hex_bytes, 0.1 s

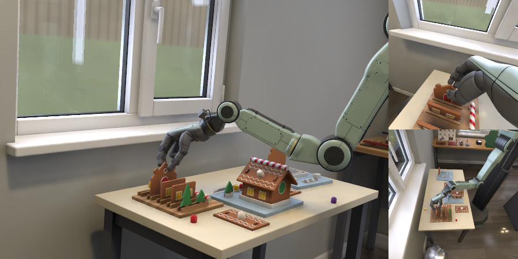R -56 381 1561, -36 88 -30, -72 -6 70, 16, tips 19 39 148, 31 73 150, 8 73 150, -13 49 80. Base. Camera 501, 1 17 99, 100 -8 0

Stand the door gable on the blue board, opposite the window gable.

80280680E800800800DD8800800800800800800800800800800800800800800800
